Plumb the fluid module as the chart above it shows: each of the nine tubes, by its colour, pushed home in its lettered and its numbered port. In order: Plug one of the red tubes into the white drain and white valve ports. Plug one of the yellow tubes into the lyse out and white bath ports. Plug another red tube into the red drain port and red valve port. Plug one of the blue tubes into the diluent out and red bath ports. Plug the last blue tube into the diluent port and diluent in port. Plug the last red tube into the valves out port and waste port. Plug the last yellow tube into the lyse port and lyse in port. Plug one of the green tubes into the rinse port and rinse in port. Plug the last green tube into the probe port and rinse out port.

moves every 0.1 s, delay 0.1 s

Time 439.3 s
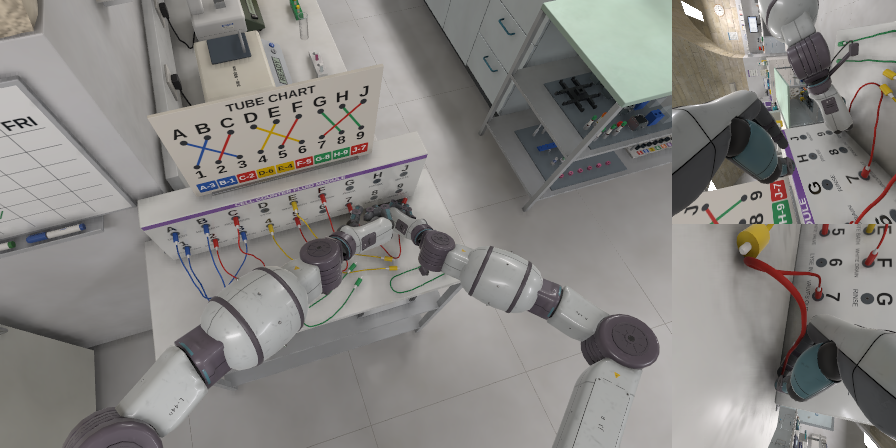C564 R555775401528554579407495537000t522547653i525568655m509555579e655726285 L519717368496550587400506493008t521462653i523422655m508446593e423656239

R502491495501499500500
R504482490502496500500
R505474489504490500500
R505471490505484500500
R505470492506482500500
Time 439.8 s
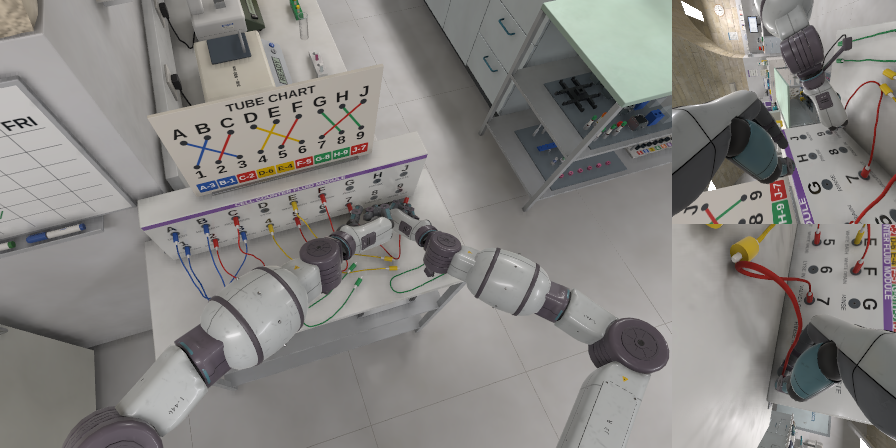C564 R556769399523552582405494531000t522547653i525568655m509556578e660725282 L519717368496550587400506493008t521462653i523422655m508446593e423656239

R504470493506482500500e519477483
R503475494505483500500
R503477495504485500500
R503480496504487500500
R502485497503491500500e502473494
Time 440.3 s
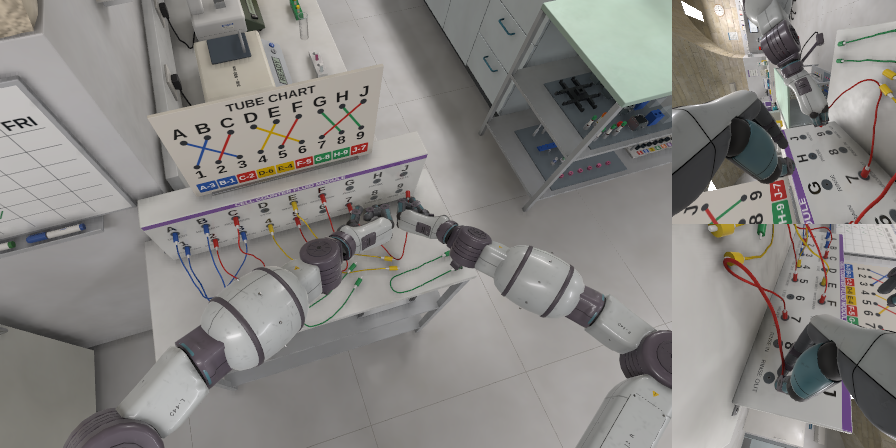C564 R556755395498543590400493501000t522547653i525568655m509556578e668714274 L519717368496550587400506493008t521462653i523422655m508446593e423656239

R501490499502494500500e499478497
R501493501501496500500
R499496500501496500500
R498494499501496500500
R500494499501496500500
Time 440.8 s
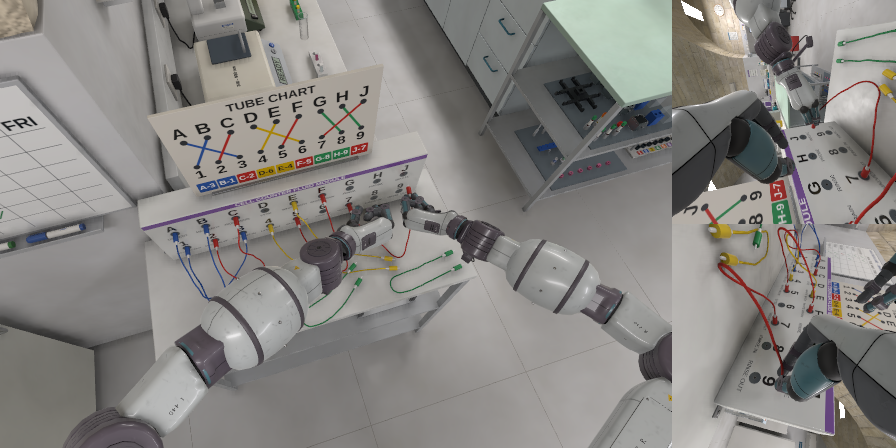C564 R556749394486539591401493488000t522547653i525568655m509556578e667699272 L519717368496550587400506493008t521462653i523422655m508446593e423656239

R503491501501497500500
R503491502501497500500e495481498
R501492501501497500500e499494499
R501494501501495499500e499497500
R499486503502492499500e493483500
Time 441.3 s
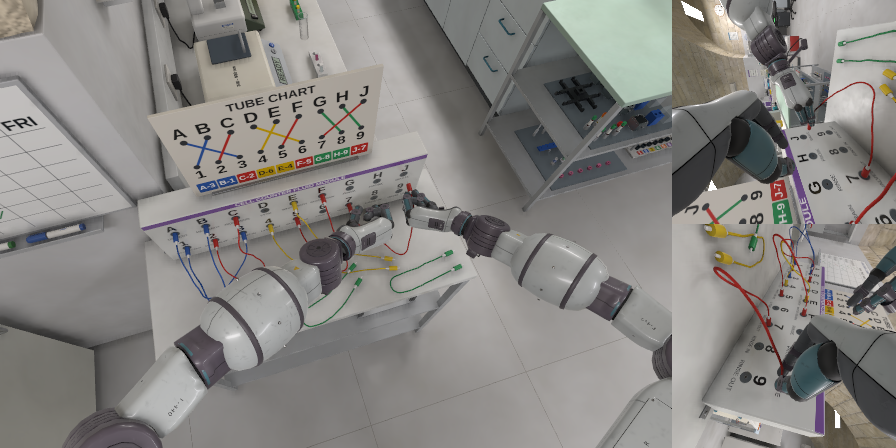C564 R557745395481537591402493482000t522547653i525568655m509556578e665690272 L519717368496550587400506493008t521462653i523422655m508446593e423656239

R498482505503490499500e488476501
R498484504e490481501
Re496494501
R500500500500500500500
hold
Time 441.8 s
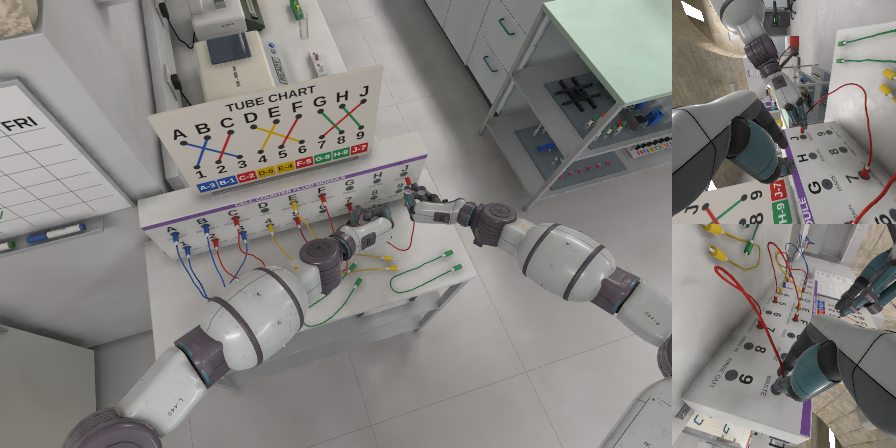C564 R555739396472534590404495472000t522547653i525568655m509556578e661684272 L519717367496550587400506493008t521462653i523422655m508446593e423656239

R500501501
R497503501
R496504502
R497503504
R499500505e499505503
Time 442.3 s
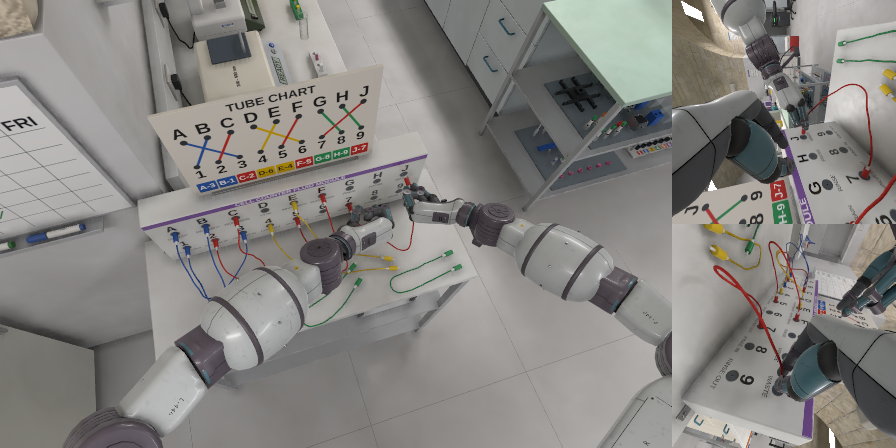C564 R555741397472534590404495472000t522547653i525568655m509556578e661685273 L519717368496550587400506492008t521462653i523422655m508446593e423656239

R499499504e500507503
R499500504
R498500503
R497500503
R498501504e499505503
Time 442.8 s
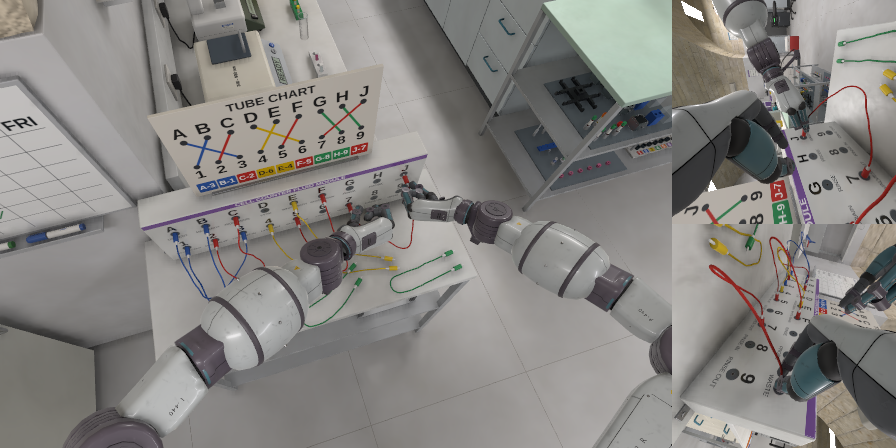C564 R554741398472534590404494472000t522547653i525568655m509556578e661687274 L520717367496550587400506493008t521462653i523422655m508446593e423656239

R499501505e501507502
Re501505501
hold
hold
hold
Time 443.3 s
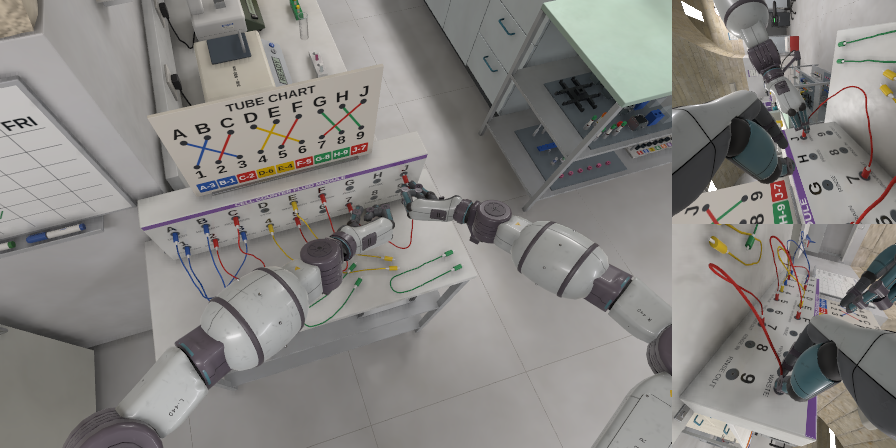C564 R554741399472534590404494472000t522547653i525568655m509556578e661689275 L520717367496550587400506493008t521462653i523422655m508446593e423656239

hold
hold
R500499504
R500498505
R499499506
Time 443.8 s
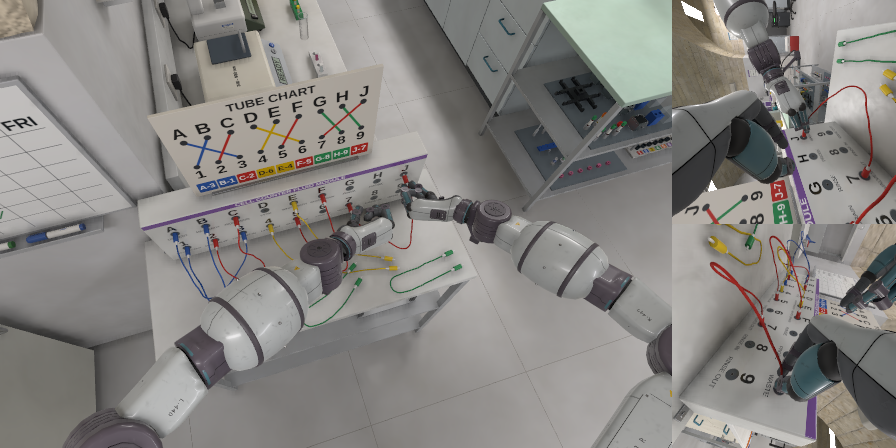C564 R554740399472534590404494472000t522547653i525568655m509556578e661688274 L520716367496550587400506493008t521462653i523422655m508446593e423656239

R499500507e499506503
R499501509
R499502510
hold
hold
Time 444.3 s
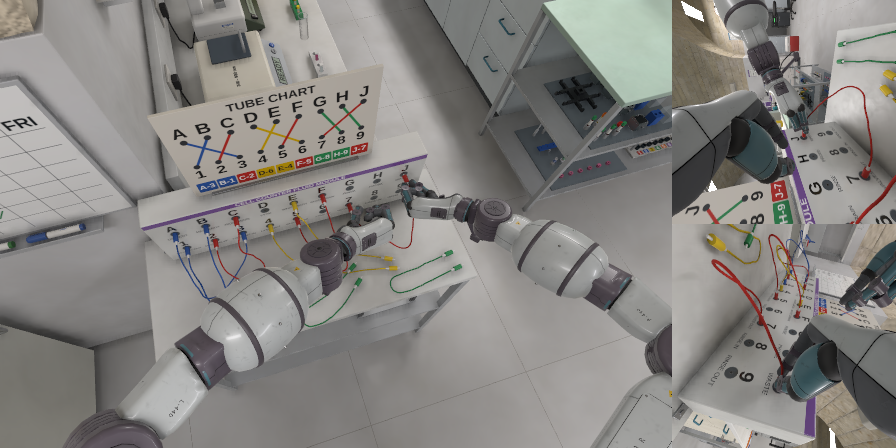C564 R554740400472534589404494472000t522547653i525568655m509556578e661690275 L520716367496549587400506493008t521462653i523422655m508446593e423656239

hold
R498502509
R498502510e497506505
R498502512e497509506
R498503513
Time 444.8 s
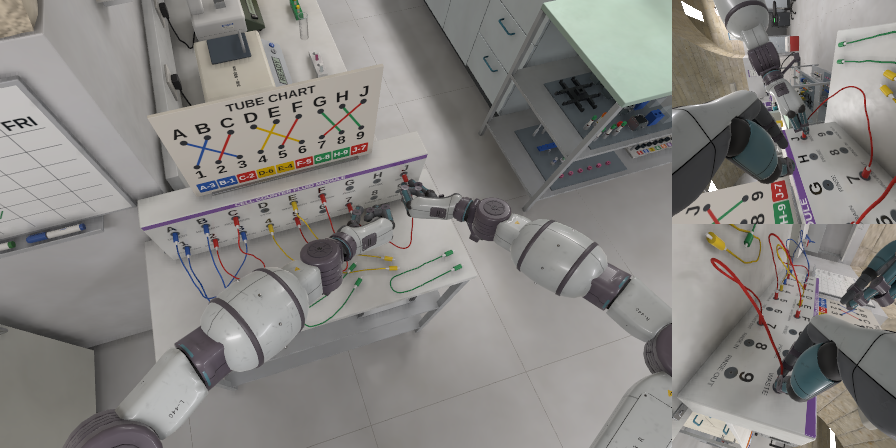C564 R554740400472535589404494472000t522547653i525568655m509556578e661691275 L520716367496549587400506493008t521462653i523422655m508446593e423656239

R497503514
R496503515
R496502515501500500500t499508498i500491497m500499501
Rt499507498i500492497m500499503
hold
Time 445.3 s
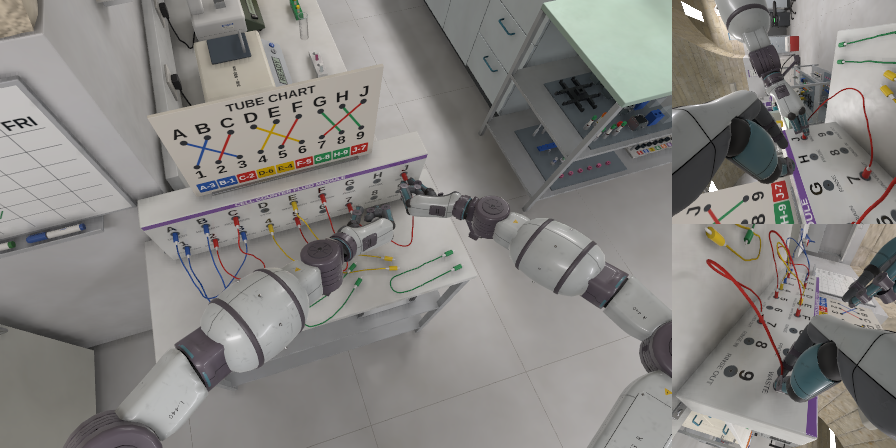C564 R554740401472534590404494472000t522547653i525568655m509556579e660692276 L520716367496549587400505493008t521462653i523422655m508446593e423656239

Ri501493498m500499504
R497503511t500507498
R498501508t500503499i501497499m500499504
R499500505t500497500i500504500m500500507e502505500
R500500502t500492500i499509499m500501508
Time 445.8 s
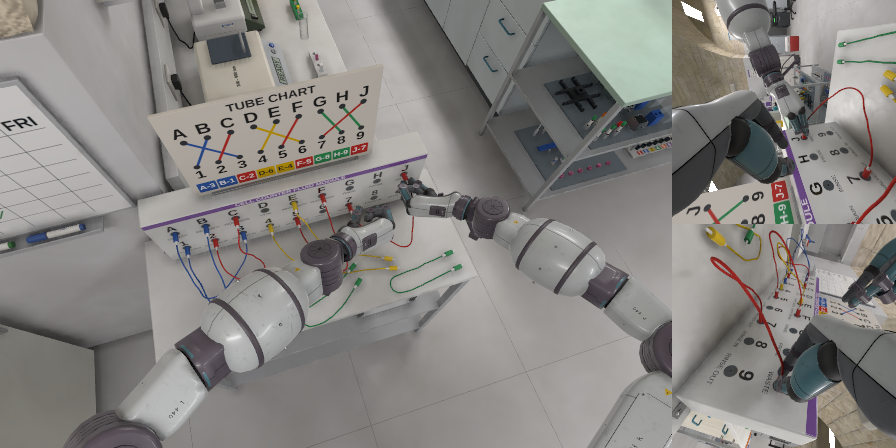C564 R554740401471534590404494472000t522546653i525568655m509554585e661692276 L520716367496549587400506493008t521462653i523422655m508446593e423656239

R501497497t499492501i498510500m500500507
R503484488500501500500t499492501i498509500 L498501499
R504471478500504500500t499497500i499503500 L494501496
R502472466499512501500 L481504489
R496485459498520502500t500501500i500499500 L467508482
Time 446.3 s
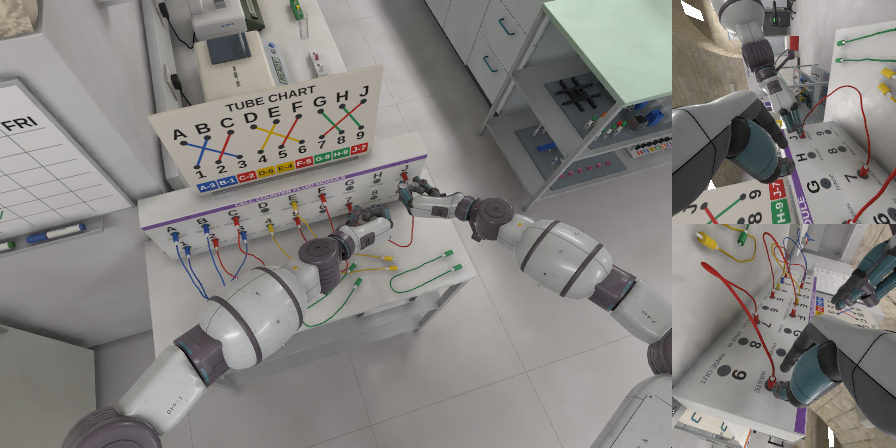C564 R555734397474534590404494474009t521537654i523579655m509554593e664689272 L518717368496550587400506493008t521462653i523422655m508446593e422656239

R490500463498526502500e508499491 L456513478499501500500
R485509472497529501500e500514507 L453515478
R485515477496530501500e489520520 L453515479
R486515478497530502500e479520528 L454516479500501500500
R485513478498529502500e470516533 L453514477
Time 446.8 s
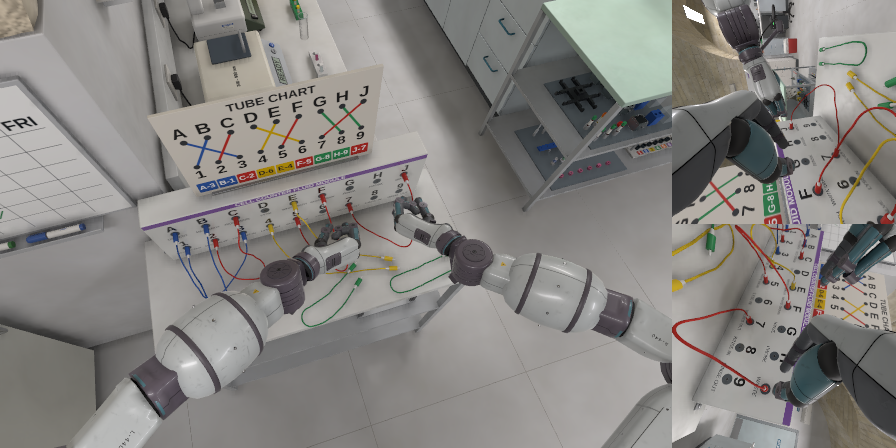C564 R552734381513538592402491517008t521538654i523578655m509554593e666689270 L498723357497550587400505493008t521462653i523422655m508446593e406659227

R485512479498529502500e461514537 L453513476
R485511481498527501500e456512537 L457512478
R487511483498525501500e454505533 L462512481499501500500e486497473
R489511485498524501500e453497529 L465511484e484502475
R490510486498523501500e452494526 L466511484e481510476
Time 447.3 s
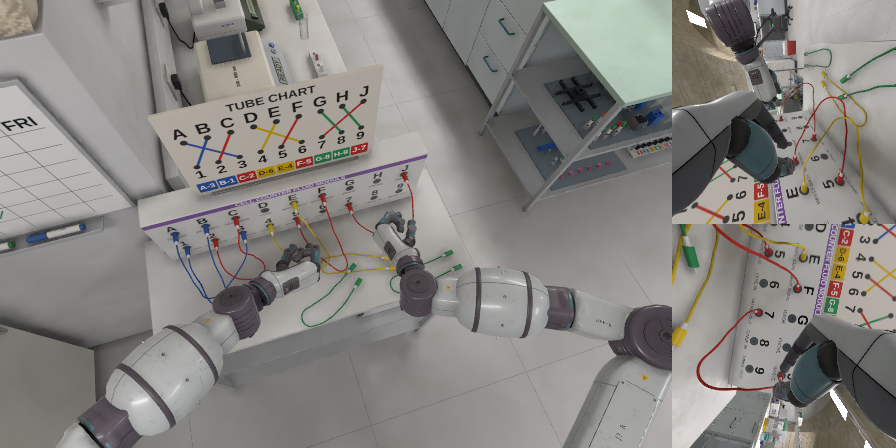C564 R547740370551543574421490560008t521538654i523578655m509554593e649695286 L476730346499549587400506495008t521462653i523422655m508446593e393661211

R489510487498522501500e451496524 L466511483e479515475
R488510486498524501500e446492522 L463511481500501500500e477519472
R488512484498527501500e440493522 L458511480e475523467
R487513482498530501500e438498521 L453514478e474527464
R486516482497531501500e439501518 L452517477499501500500e476528464
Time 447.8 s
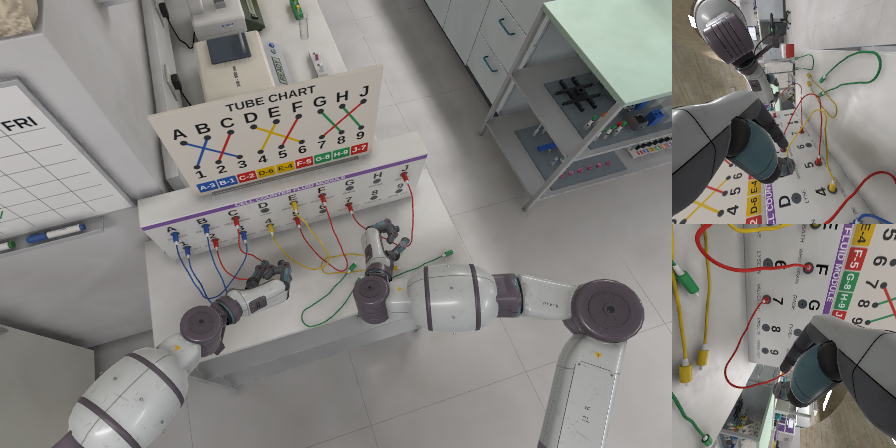C564 R544745361575547546452491587008t521538654i523578655m509554593e624692298 L457735337500549587400506496008t521462653i523422655m508446593e381670196

R488524484497528501500e442493512 L457520479e478532468
R492536487497524501500e446486506 L464526483e479537473
R499541492498516501500e458486502 L476522489e485532482
R503538496499509501500e477497502 L488512494e492518490
R505527499e493504502 L497502498
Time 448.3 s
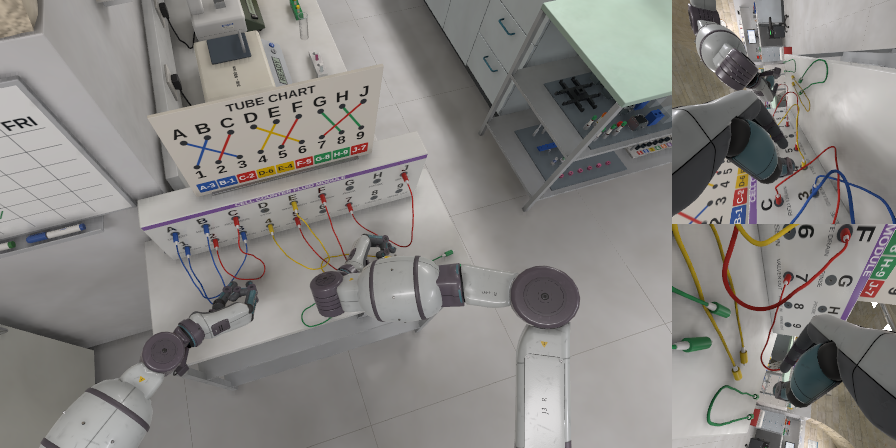C564 R540759352586550509493494600008t521538654i523578655m509554593e598688303 L437746327500550587400506497008t521462653i523422655m508446593e370687181

R504513500e498506502
hold
hold
L499500500
hold
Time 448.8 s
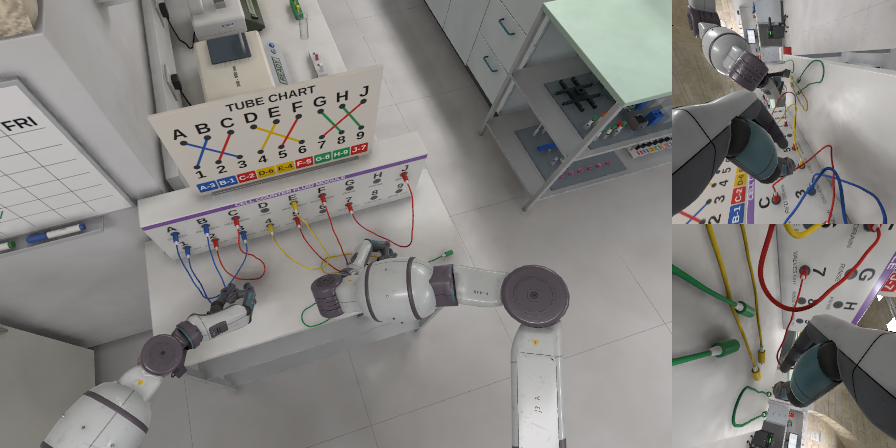C564 R541766351586550506496495600008t521538654i523578655m509554593e596689304 L436747327500550587400505497008t521462653i523422655m508446593e369688180

hold
L502500502
hold
hold
hold
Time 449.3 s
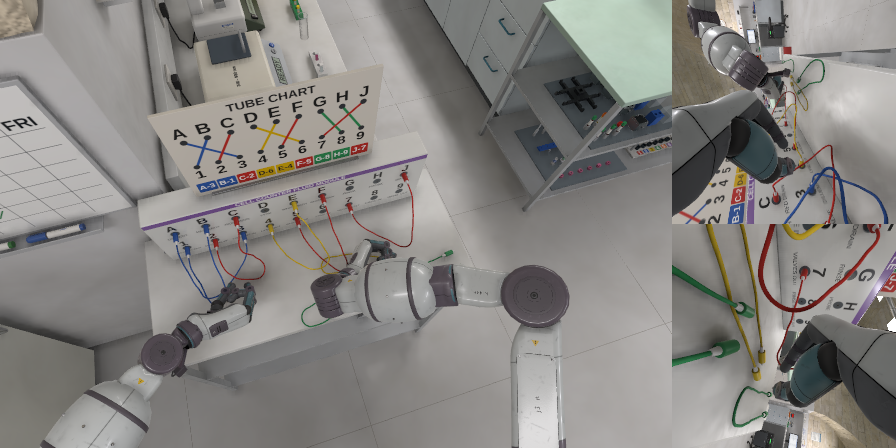C564 R541766351586550506496495600008t521538654i523578655m509554593e596689303 L437746327500550587400505497008t521462653i523422655m508446593e370688181

R500501500
R499505498e496499500
R498510496e492498500
R497512494e490497500
R498513495e490498500
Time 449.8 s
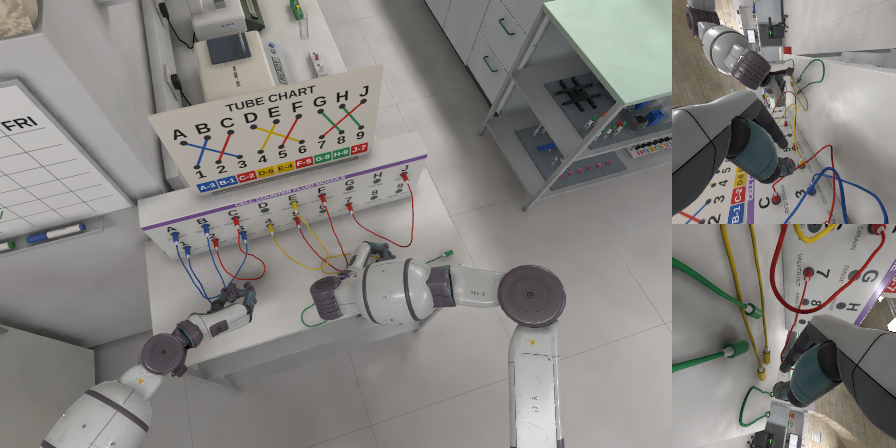C564 R540769350586550506496495600008t521538654i523578655m509554593e594689304 L437746327500550587400505497008t521462653i523422655m508446593e370688181

R499513496e492499500
R499514499e494506502
R499512503e497506502 L500499500
R500511506e498506502
R500509505e498507502
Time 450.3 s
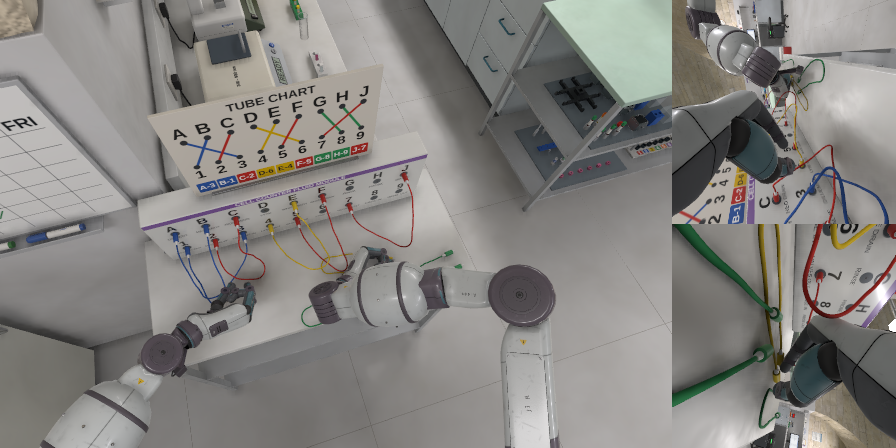C564 R540775350586550506496495600008t521538654i523578655m509554593e591690304 L437746327500550587400505497008t521462653i523422655m508446593e370688181

R500506503e499504501
R500504501e499504501
Re500500500
Rt504501500
hold
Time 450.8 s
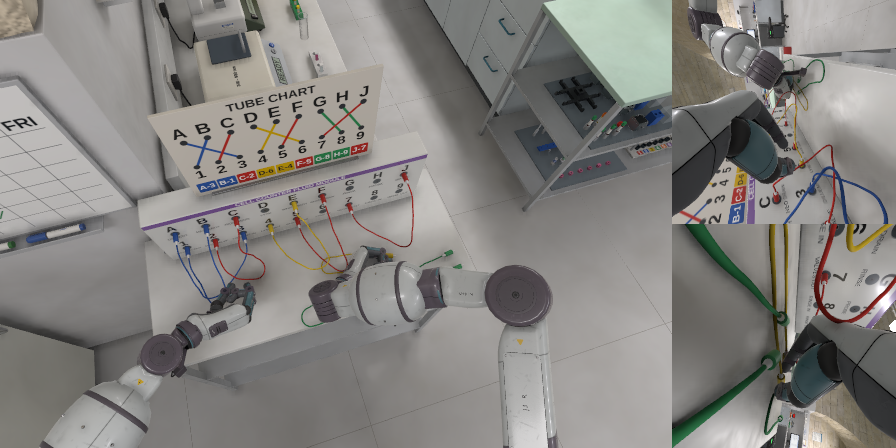C564 R539777351586550506496495600008t518537653i523578655m509554593e590692305 L437746327500550587400505497008t521462653i523422655m508446593e370688181

Rt504503500i500499500
Rt503506500i500496500
hold
Rt503507500i501495500
Rt503507500i501495500
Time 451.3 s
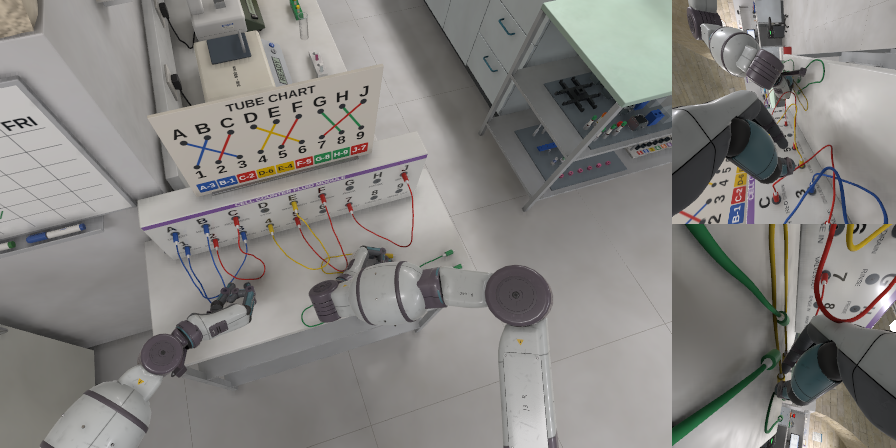C564 R540777351586550506496495600004t519541654i524575655m509554593e590691305 L437746327500550587400505497008t521462653i523422655m508446593e370688181

Rt503507499i501495500
Rt502503499i500498499
Rt503508498i501493498m500500499
Rt503512497i502489497m500500496
Rt503515496i502486496
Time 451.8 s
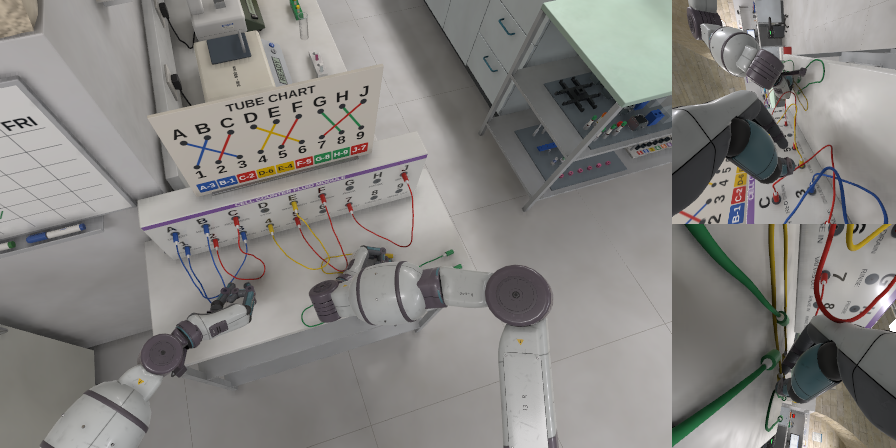C564 R540777351586550506496495600000t519545653i524573655m509554592e590691305 L437746327500550587400505497008t521462653i523422655m508446593e370688181

Rm500500496
Rm500500496
Rm500500496
Rm500500496
hold
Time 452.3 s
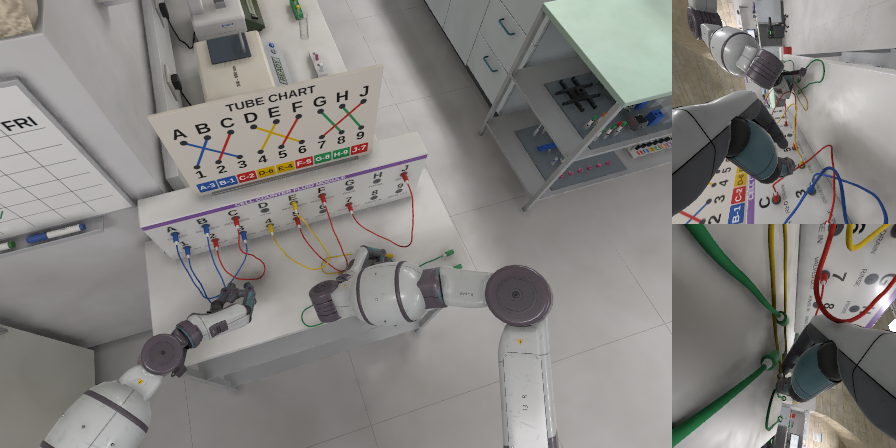C564 R540777351586550506496494600000t519545653i524573655m509554586e590691304 L437746327500550587400505497008t521462653i523422655m508446593e370688181

R501501500m500500496 Lt500501500i500499500
R501490500500498500500 L504495501498499499500t500504500i500496500
R502477501501497499500m500500496 L509489502495497497500t500506500i499494500e505487505
R502462501503494498500t503510497i502490497m500501497 L514483503492494494500e509479509
R503456501504491497500t503507498i501493498 L517482503491493493500t500503500e510477509
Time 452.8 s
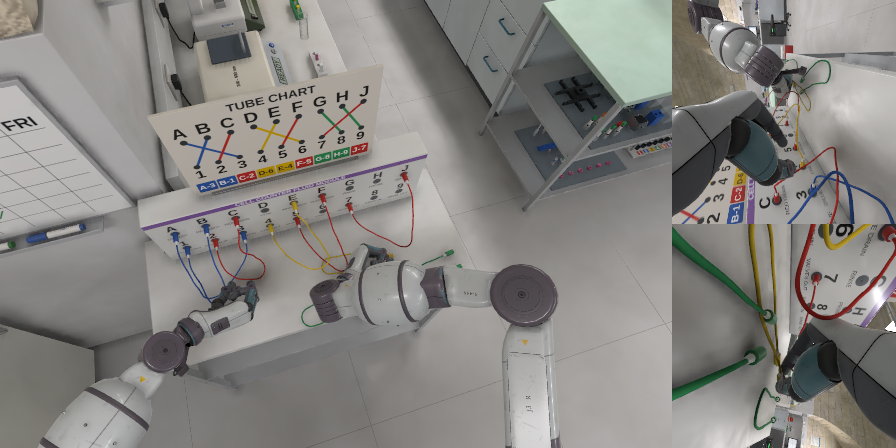C564 R540769352587549511492493599000t519545653i524573655m509555580e593686303 L440743328499555583401510493015t521467653i523417655m508446593e371683183

R502453500505486496500m500501500 L518481503490492492500e510480510
R502454500506483496500m500500502 L519483503489492492500e508486511
R502455500507481495500e527470483 L519484504488492492500e507489512
R502456500508480494500e536484486 L519486505488492491500e508489513
R503458500508479494500t501509498e546498489 L519487505488491491500e509489513
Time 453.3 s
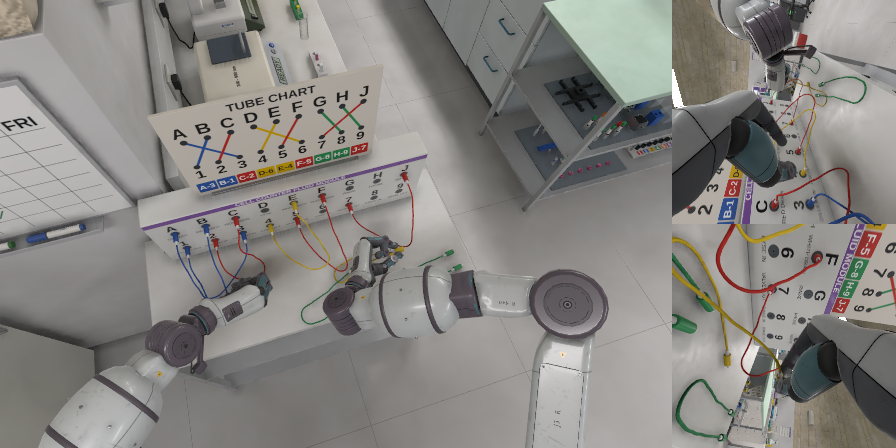C564 R541745353582539541462484591000t520544654i524573655m509555581e605671295 L449735329497571571405520476016t521468653i523416655m508446593e376675188

R503457500508478494500t501510497i501491497e553506490 L520486505488491491500e509489513
R503457500508478494500t501511497i501490497m500500499e557515489 L521485505488491491500e509488514
R502456499509478494500t502512497i502489497e560524489 L521487505487491490500e511488515
R502456499509479494500t502513496i502488496m500501498e561531487 L521488505487490490500e511488516
R502455500509479494500t502514496i502486496e560535485 L521489506487490490500e512487516
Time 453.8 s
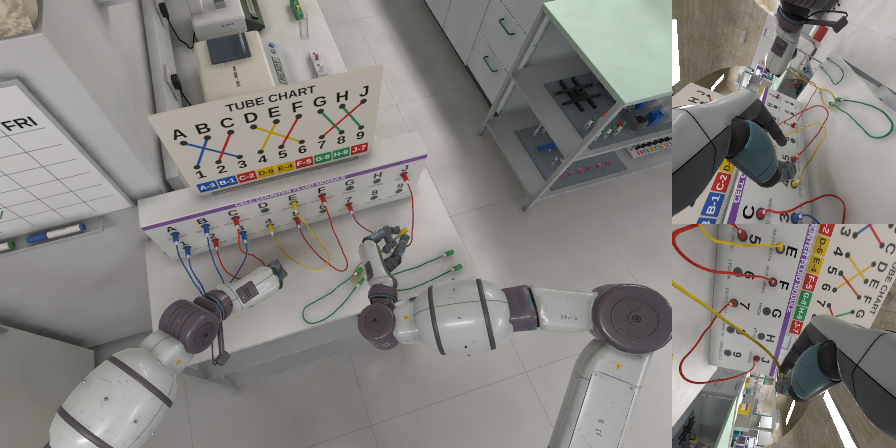C564 R541724354566525571432478570000t519545654i524573655m509555580e627676291 L458729331500583555413527459016t521468653i523416655m508446593e380670194

R503454500508479495500e558538482 L521489505487491490500e513487516
R503455500508479495500i502487496e554534479 L521489505487491490500e514488516
R503456501508480495500e548530477 L520489505487491491500e512490515
R503460501508481495500e541522477 L519490505488491492500e510494515
R502474501506487496500 L511494503493494494500e505499510
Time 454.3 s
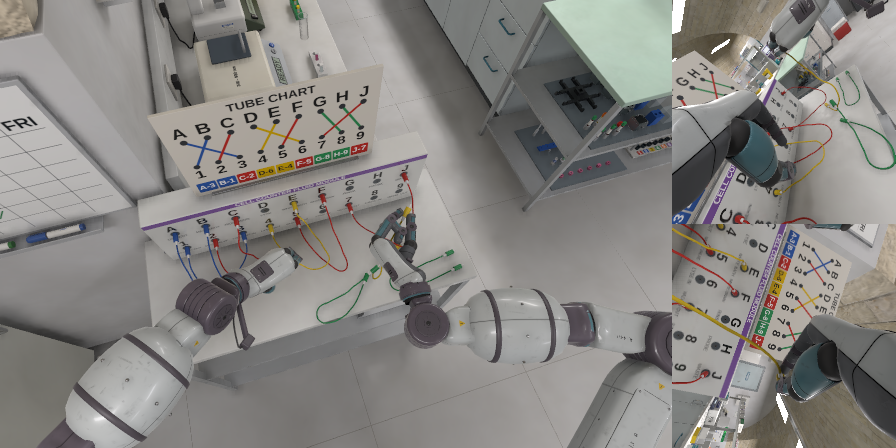C564 R541700354538509592411478539000t519545654i524572656m509556579e654692281 L469724332507593535426529439017t521468653i523416655m508446593e387664202

Le501500502
L499500500500500499500
hold
hold
hold
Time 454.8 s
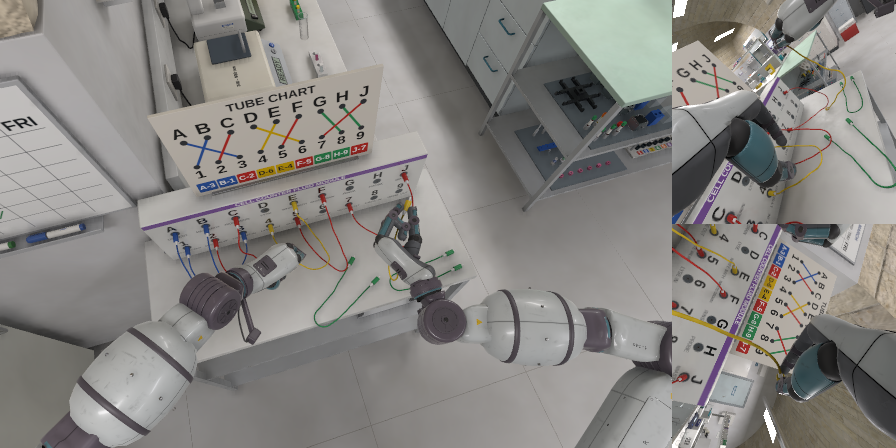C564 R540696355531504595407480531000t519545654i524572656m509556579e660695277 L471723333510594531430529435017t521468653i523416655m508446593e388664205

hold
R501500501
hold
hold
hold
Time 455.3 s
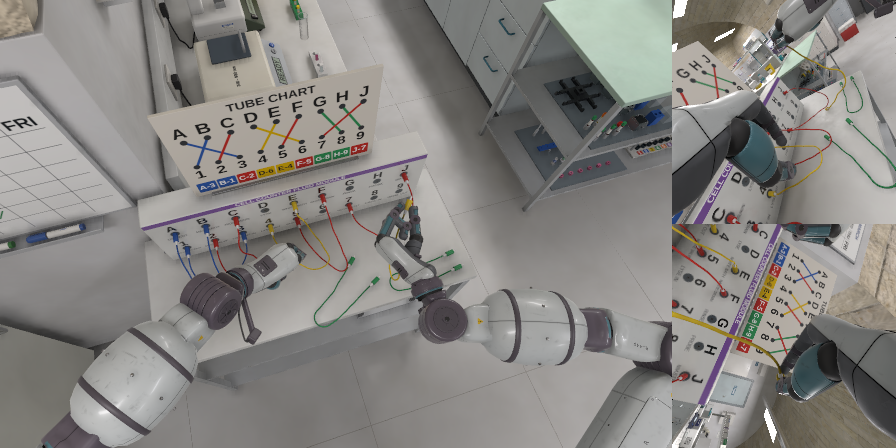C564 R541696355531504595407480531000t519545654i524572656m509556579e661695277 L471723333510594531430529435017t521468653i523416655m508446593e388664205

R500482500502495499500 L513501506495496497500e506500513
R499463500503490498500e514504489 L527502513490493493500e515497526
R500447500505487497500e517504486 L538504520486491490500e527489535
R501446501505486496500e515507487 L541504522485489489500e538475533
R500441501506485496500e513501487 L541504522485489489500e548466532
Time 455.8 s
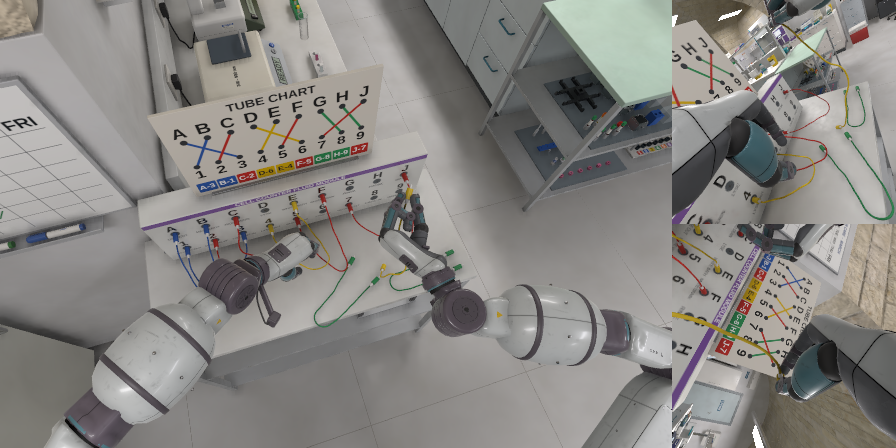C564 R540678355516498599403482516000t519545654i524572656m509556579e666696272 L485725339519597516441524423017t521468653i523416655m508446593e398660217

R499440500506484496500e510501490 L540503521486489489500e552466530
R498439500506484496500e507499493 L540504521485489489500e552473530
R498441501506484496500e503497495 L539505522485489489500e550481530
R499441502506484496500e500494498 L539505523485489489500e549485529
R499442502506484496500e497493501 L539505522486489489500e549488527
